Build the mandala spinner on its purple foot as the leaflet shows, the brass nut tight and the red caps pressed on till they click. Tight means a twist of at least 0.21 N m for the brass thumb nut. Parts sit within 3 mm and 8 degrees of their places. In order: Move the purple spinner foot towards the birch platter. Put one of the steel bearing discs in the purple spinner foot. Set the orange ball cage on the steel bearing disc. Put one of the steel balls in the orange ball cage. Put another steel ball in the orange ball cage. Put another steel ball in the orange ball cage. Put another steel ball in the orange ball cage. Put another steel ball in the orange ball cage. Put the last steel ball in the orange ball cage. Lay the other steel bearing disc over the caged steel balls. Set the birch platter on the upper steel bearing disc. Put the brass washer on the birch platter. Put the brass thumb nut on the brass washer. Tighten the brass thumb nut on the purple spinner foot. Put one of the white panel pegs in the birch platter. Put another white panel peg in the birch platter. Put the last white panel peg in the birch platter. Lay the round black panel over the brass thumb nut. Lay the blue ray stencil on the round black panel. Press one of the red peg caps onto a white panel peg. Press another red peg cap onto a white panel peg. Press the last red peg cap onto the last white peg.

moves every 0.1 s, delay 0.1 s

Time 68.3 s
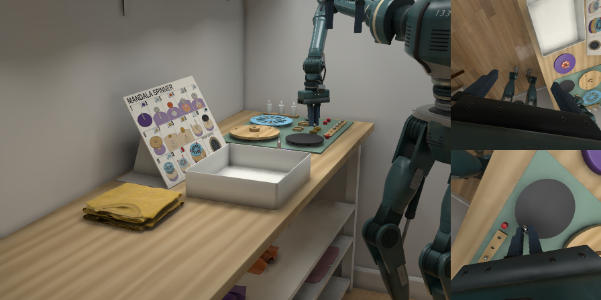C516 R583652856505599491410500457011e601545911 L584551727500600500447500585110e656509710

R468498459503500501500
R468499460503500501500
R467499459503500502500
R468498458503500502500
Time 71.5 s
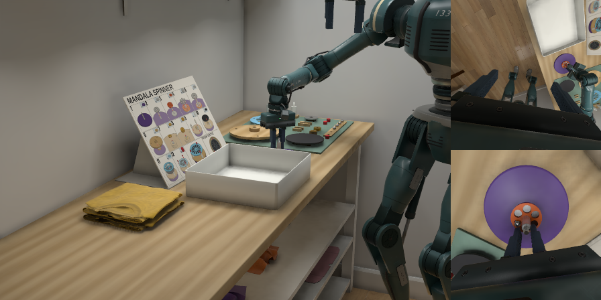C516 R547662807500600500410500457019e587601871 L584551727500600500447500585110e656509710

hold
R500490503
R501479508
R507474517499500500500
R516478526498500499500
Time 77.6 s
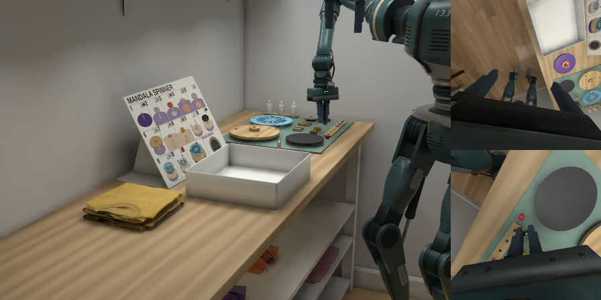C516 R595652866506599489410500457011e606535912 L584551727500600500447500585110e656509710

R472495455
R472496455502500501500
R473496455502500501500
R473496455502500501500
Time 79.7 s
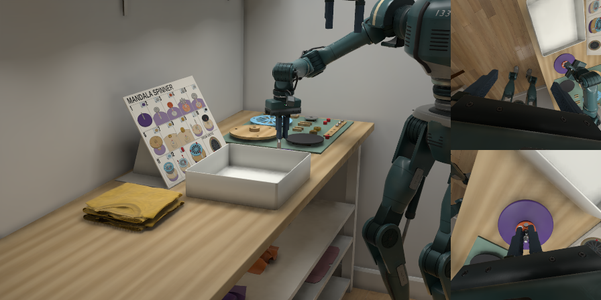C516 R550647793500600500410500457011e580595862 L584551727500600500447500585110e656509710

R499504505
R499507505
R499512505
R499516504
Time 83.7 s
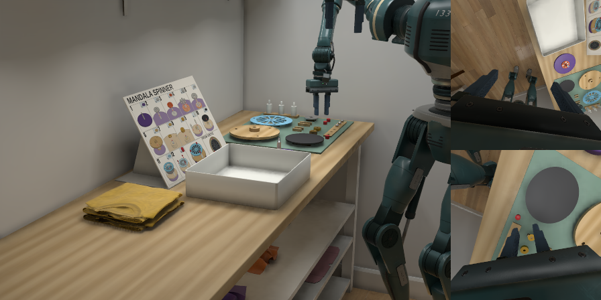C516 R594644867502599489403499474028e609528911 L584551727500600500447500585110e656509710

R528508547498503499500
R528509545498503499500
R522509537498502499500e473494479
R517508529499502499500e466501477
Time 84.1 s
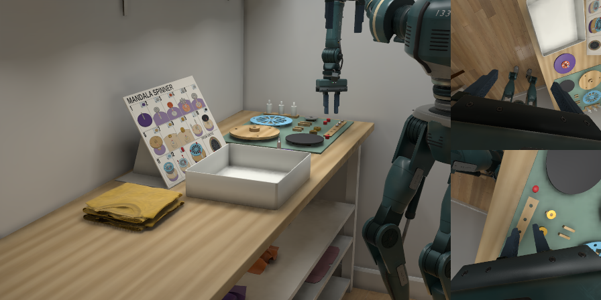C516 R606648886503599485402500479028e610519907 L584551727500600500447500585110e656509710

R514507524499502499500e474508485
R513508523e486511496
R514510523499501500500e492514503
R511510518499501500500e496513505
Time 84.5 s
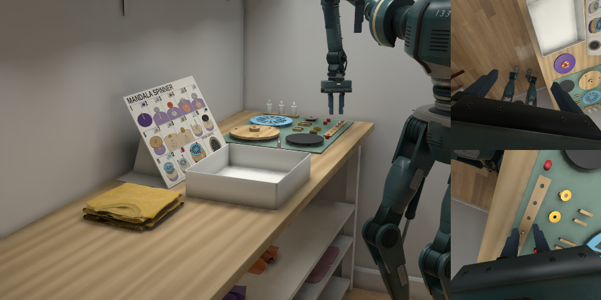C516 R612651897503599484402500481028e599521900 L584551727500600500447500585110e656509710

R506505510e499507503
Re500502501
R500500500
hold
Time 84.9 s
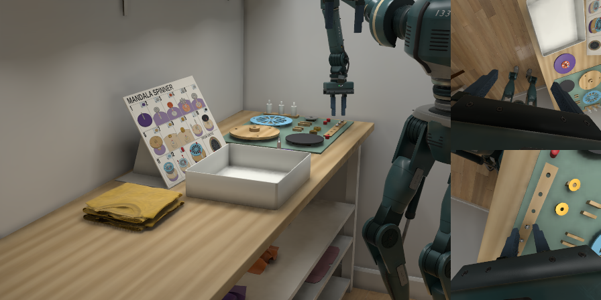C516 R614653901503599483402500482028e598525902 L584551727500600500447500585110e656509710

hold
hold
hold
R500498500
R499493500e504492499
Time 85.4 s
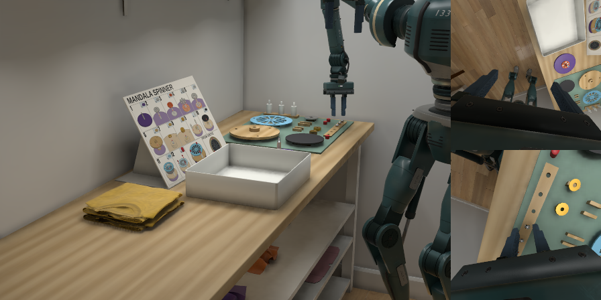C516 R614653901503599483402500482028e598525902 L584551727500600500447500585110e656509710

R499487499e510486499
R500483500e514482499
R501483501e515481499
R501486501e513485500
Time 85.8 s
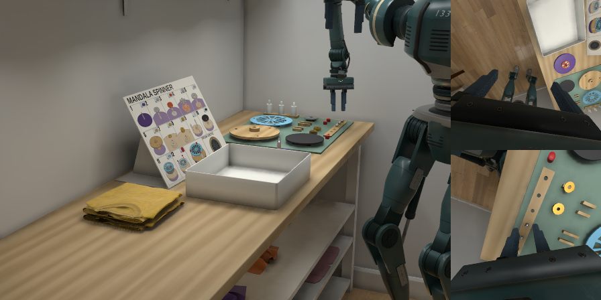C516 R614647901503599483402500482028e602520902 L584551727500600500447500585110e656509710

R501492500e508492500
hold
R500500500500501500500
hold
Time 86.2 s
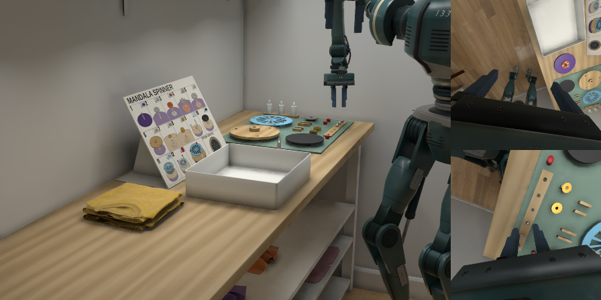C516 R614644901503598483402500482028e606515901 L584551727500600500447500585110e656509710

hold
R500514500
R500528500
R500536500
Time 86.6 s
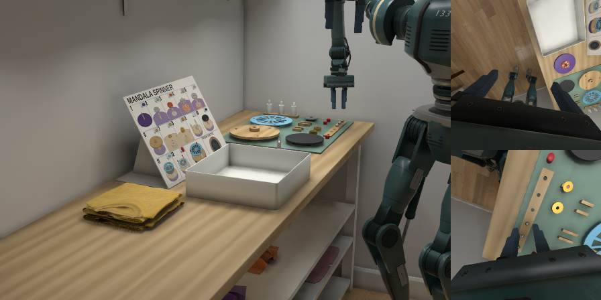C516 R614648900503598483402500482028e606517903 L584551727500600500447500585110e656509710

R501536501
R501530500
R500521499
R499510500
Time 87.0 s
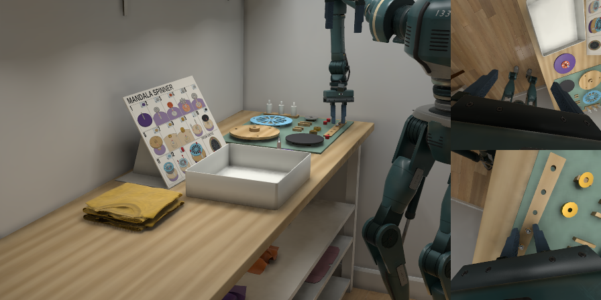C516 R614662901503598483402500482028e609531912 L584551727500600500447500585110e656509710

R499503500
hold
hold
R500500500500500500471
hold
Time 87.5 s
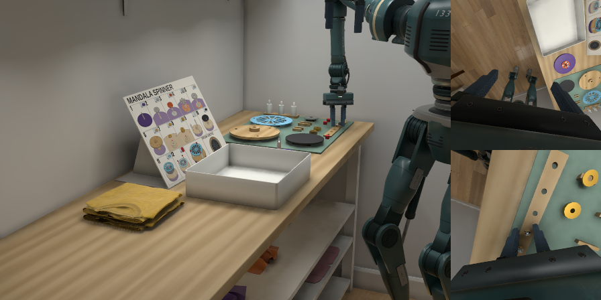C516 R614663900503598483402500482028e610534913 L584551727500600500447500585110e656509710

hold
hold
hold
hold
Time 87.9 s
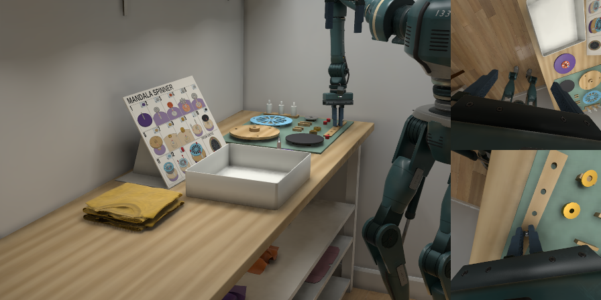C516 R614663900503598483402500482012e610534913 L584551727500600500447500585110e656509710

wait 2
R500487499500501499500
R498475496501504499500
R490469485501508500500
R481470473501512500500
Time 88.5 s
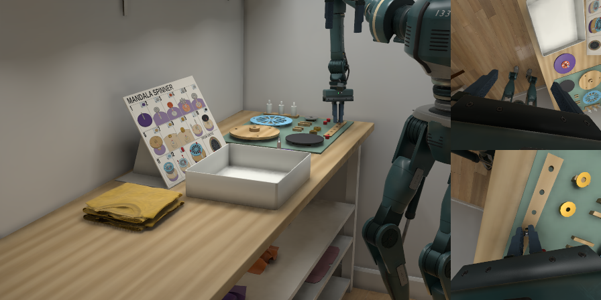C516 R614658900503599484401501485011e608529911 L584551727500600500447500585110e656509710

R475476464501514499500
R471483459501515499500
R470488457501516499500e509501506
R469490456501516500500e509511511
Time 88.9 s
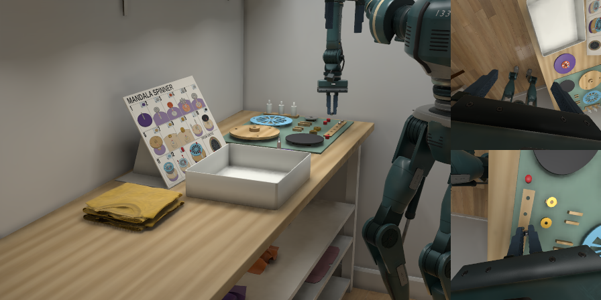C516 R604648886502599486400502504011e609519906 L584551727500600500447500585110e656509710

R469493456502515500500e502520512
R469494456502515500500
R469495456501515500500
R469496455501516500500
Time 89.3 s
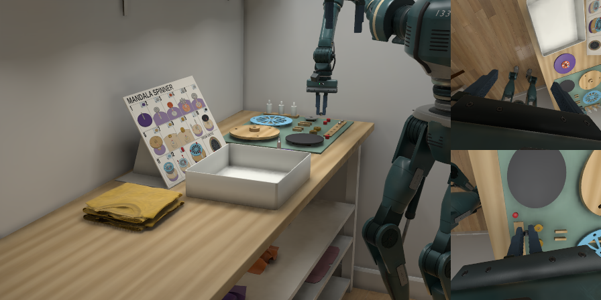C516 R591645867500599489404503526011e610527911 L584551727500600500447500585110e656509710

R469496456501516499500
R469497457501515499500
R470498456502515499500
R470498456502516499500
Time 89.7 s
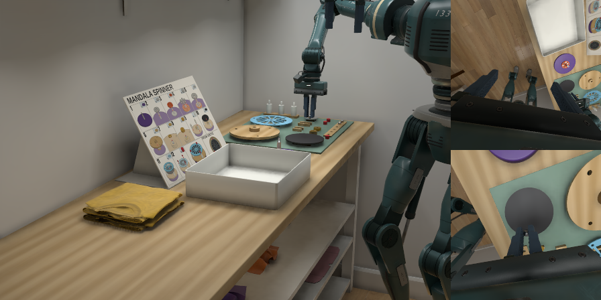C516 R578643849499600491412503547011e603548912 L584551727500600500447500585110e656509710

R470498456502516499500
R470499457502515499500
R470500456502515499500
R471501456502515499500
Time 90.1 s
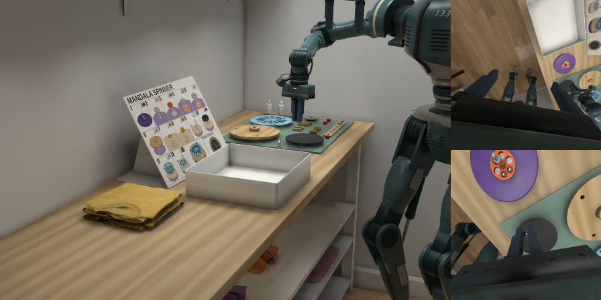C516 R565642830499600494425503566011e594577902 L584551727500600500447500585110e656509710

R471502456502515500500
R471503457502514500500
R471506458502514500500
R472508459502514500500
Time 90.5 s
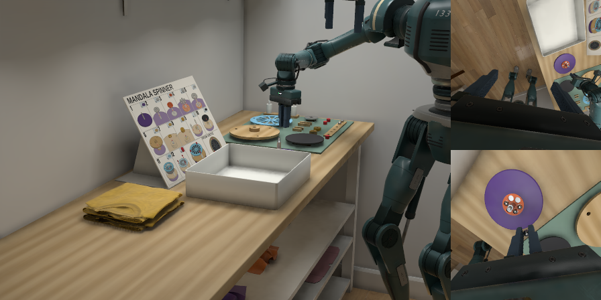C516 R552643811499600497441502581011e585592880 L584551727500600500447500585110e656509710

R478510467501512500500
R485510478500508500500
R492507490500504500500
R497502497
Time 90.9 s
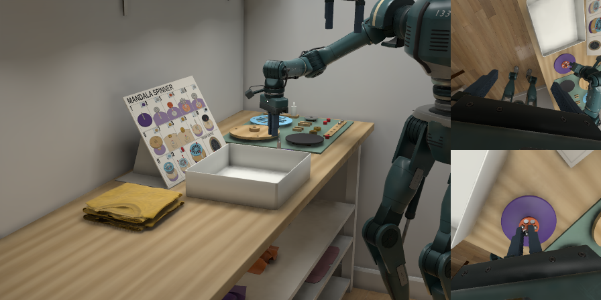C516 R542647797500600500456500590011e580596862 L584551727500600500447500585110e656509710

hold
hold
R501501502
R503502502
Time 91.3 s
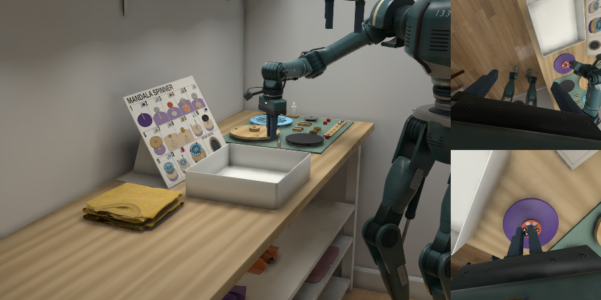C516 R542647796500600500457500590011e580596861 L584551727500600500447500585110e656509710

R504505503
R503508503
R503512502
R503515501
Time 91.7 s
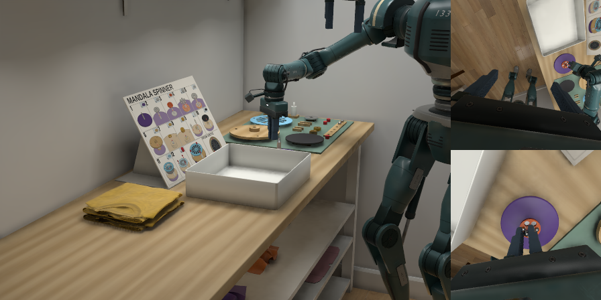C516 R543650797500600500457500590011e581597862 L584551727500600500447500585110e656509710

R502520501
R501523501
R501519501
R500512500
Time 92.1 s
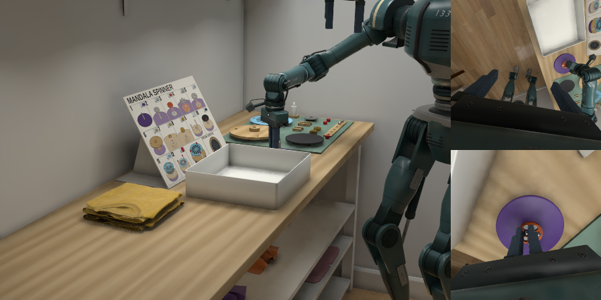C516 R544658798500600500457500590011e582599862 L584551727500600500447500585110e656509710

R499507500
R500507500
hold
hold
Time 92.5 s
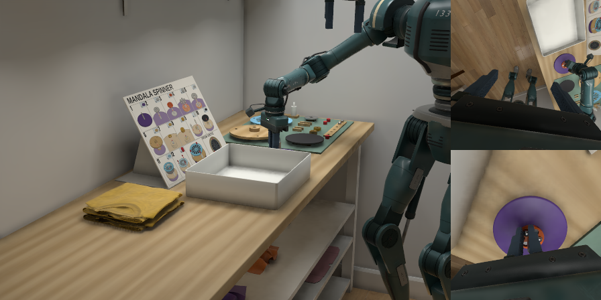C516 R544662798500600500457500590011e583600862 L584551727500600500447500585110e656509710

R500501500
hold
R500501500500500500510
R500501500500500500507
hold
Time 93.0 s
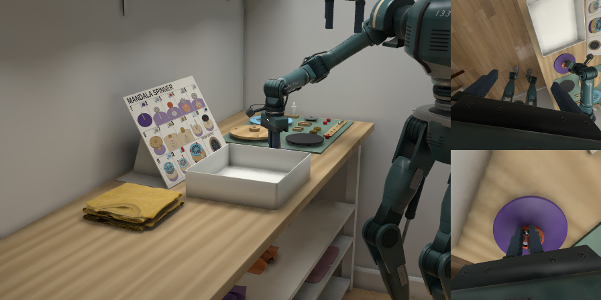C516 R544662798500600499457500590018e583600862 L584551727500600500447500585110e656509710

hold
hold
hold
R499487499
R498472498
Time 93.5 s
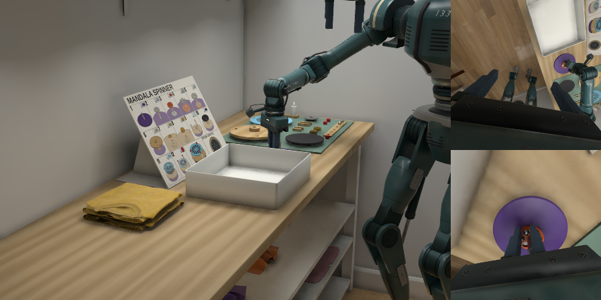C516 R544662798500600499457501590018e583600862 L584551727500600500447500585110e656509710

R499462501500502500500
R503462508500504500500
R513468522500507500500
R522477536500508500500
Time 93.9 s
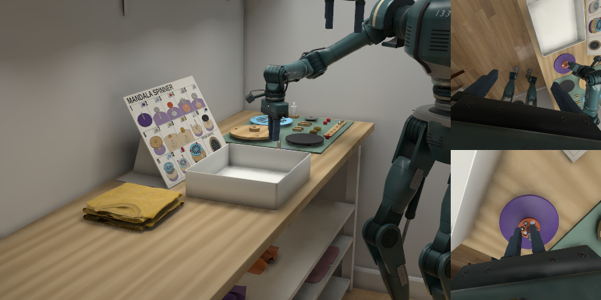C516 R544650798500600500459500591018e581596864 L584551727500600500447500585110e656509710

R528487544501508500500
R530493547501509500500
R530497547500509499500
R530499548500509499500
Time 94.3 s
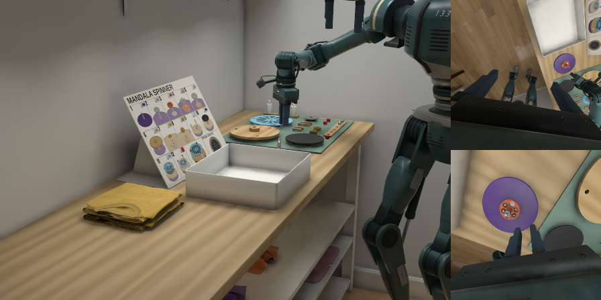C516 R555641816499600500471500596018e586591884 L584551727500600500447500585110e656509710

R530501548500509500500
R530502547500509500500
R530502547500509500500
R530502546500508500500
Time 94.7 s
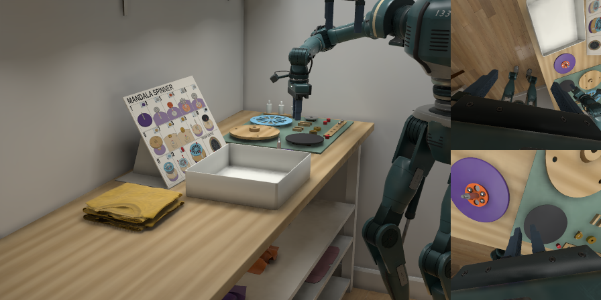C516 R568641836499600500484500599018e596575905 L584551727500600500447500585110e656509710

R530503546500508500500
R530503547500508499500
R530504547500509499500
R530504547500509500500
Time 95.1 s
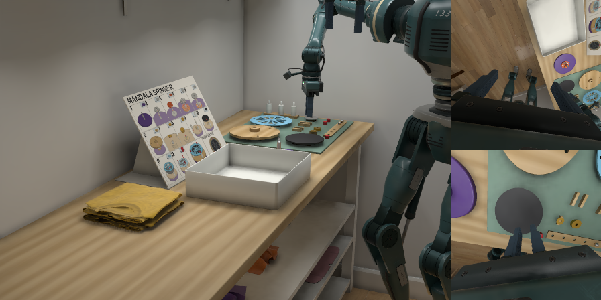C516 R581642856500600500497500600018e603540911 L584551727500600500447500585110e656509710

R530505547500508500500
R530505547500508500500
R530506548500509500500
R530506548501509500500
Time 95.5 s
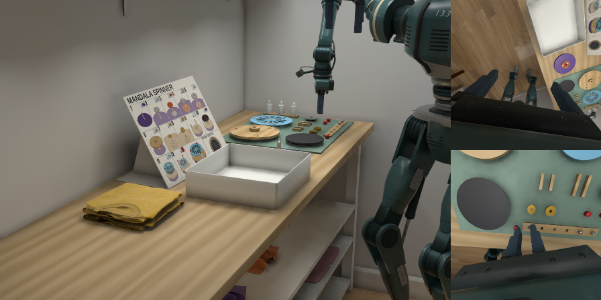C516 R594644876500600500510500599018e609522908 L584551727500600500447500585110e656509710

R531507548501509500500
R531509547500508499500
R530511546500508499500
R529512544501508500500
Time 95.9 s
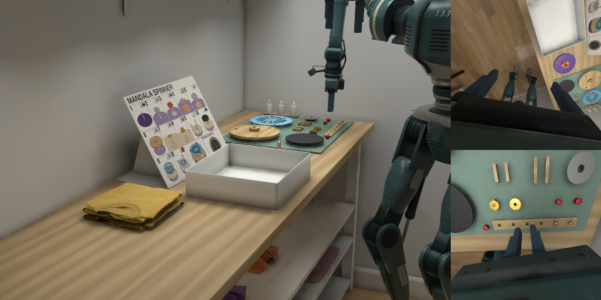C516 R607647896500600500523500597018e616518909 L584551727500600500447500585110e656509710

R524512535501507500500
R517511525500505499500
R509507513500503499500
hold
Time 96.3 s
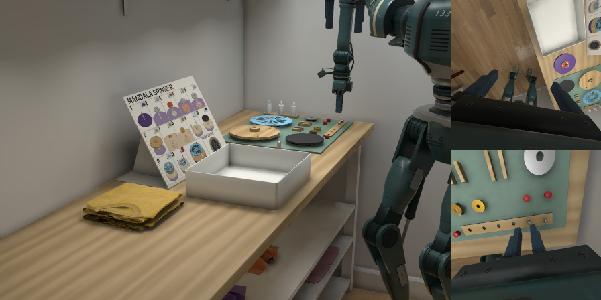C516 R616652911500600500533500595018e622522913 L584551727500600500447500585110e656509710

hold
hold
R499500500500500500510
hold
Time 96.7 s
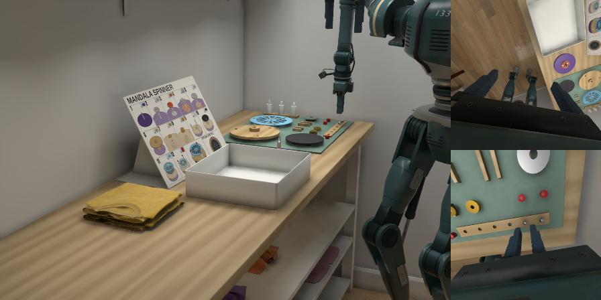C516 R617653912500600500534500594018e622522914 L584551727500600500447500585110e656509710

R500500500
hold
R499505500
R498514500
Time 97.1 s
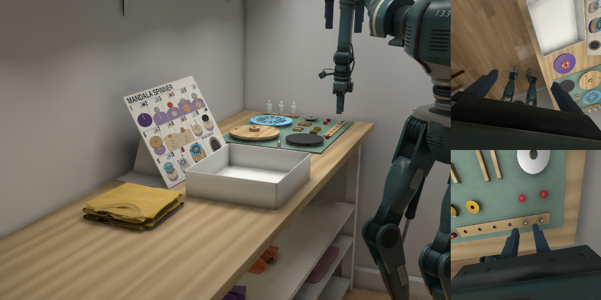C516 R617653912500600500534500594028e622522914 L584551727500600500447500585110e656509710

R498520500
R499521500
R499519500501500501500
R500516499
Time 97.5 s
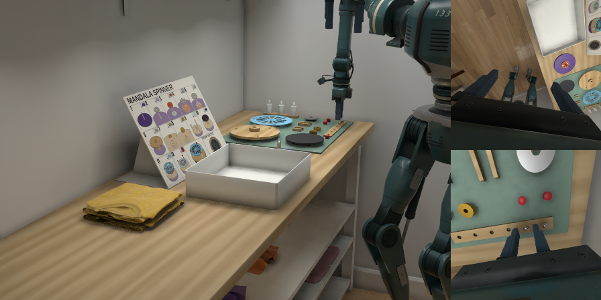C516 R616660912500600500534500594028e622530917 L584551727500600500447500585110e656509710

R500510499500500500500
R500504500
hold
hold
